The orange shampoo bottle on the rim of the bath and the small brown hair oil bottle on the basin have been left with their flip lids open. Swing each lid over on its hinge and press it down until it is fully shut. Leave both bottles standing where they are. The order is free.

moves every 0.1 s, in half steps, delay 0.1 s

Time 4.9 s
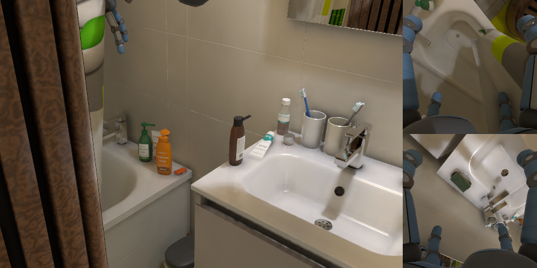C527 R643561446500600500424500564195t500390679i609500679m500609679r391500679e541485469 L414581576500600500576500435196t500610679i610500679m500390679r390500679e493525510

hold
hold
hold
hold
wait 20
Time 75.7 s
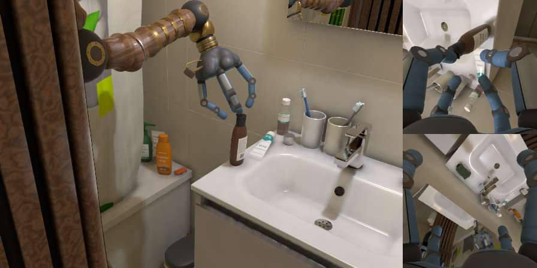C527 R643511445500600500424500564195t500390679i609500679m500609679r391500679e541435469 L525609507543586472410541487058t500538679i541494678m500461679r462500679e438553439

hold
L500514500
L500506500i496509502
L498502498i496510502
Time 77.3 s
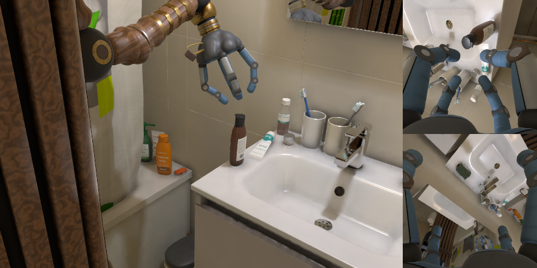C527 R643511445500600500424500564195t500390679i609500679m500609679r391500679e541435469 L525597507542586473409540487058t500538679i538501678m500461679r462500679e441552438

hold
hold
hold
hold
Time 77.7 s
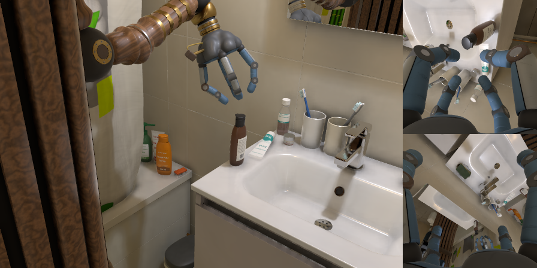C527 R643511445500600500424500564195t500390679i609500679m500609679r391500679e541435469 L525597507542586473409540487058t500538679i538500678m500461679r462500679e441552438

hold
hold
hold
hold
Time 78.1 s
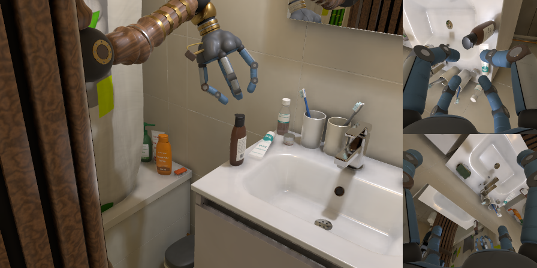C527 R643511445500600500424500564195t500390679i609500679m500609679r391500679e541435469 L525597507542586473409540487058t500538679i538500678m500461679r462500679e441552438

hold
hold
hold
hold
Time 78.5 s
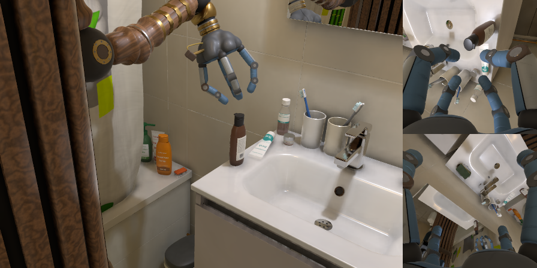C527 R643511445500600500424500564195t500390679i609500679m500609679r391500679e541435469 L525597507542586473409540487058t500538679i538500678m500461679r462500679e441552438

hold
hold
hold
hold
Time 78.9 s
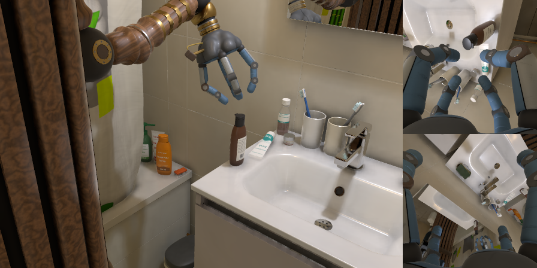C527 R643511445500600500424500564195t500390679i609500679m500609679r391500679e541435469 L525597507542586473409540487058t500538679i538500678m500461679r462500679e441552438

L501490490t500503499i503500500m500498500r497500500
L503476479t500508499i508500500m500492500r492500500
L509456460t500513500i513500500m500487500r487500500
L515442445t500516500i517500500m500483500r483500500e509494477
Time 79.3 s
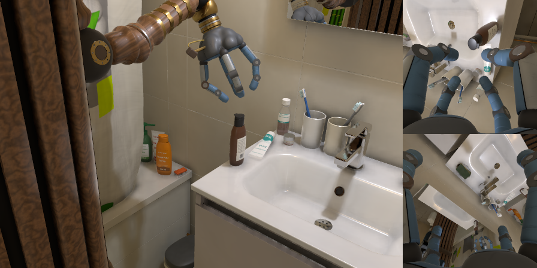C527 R643511446500600500424500564195t500390679i609500679m500609679r391500679e541435469 L526593505542586473409540487067t500544678i543500678m500457679r457500679e441552437

L521444432t500517500i518500500m500482500r482500500e510494470
L524452424t500513500i515500500m500485500r486500500e504496469
L524460422t500508500m500491500r491500500e502496469
L524466424e504494469
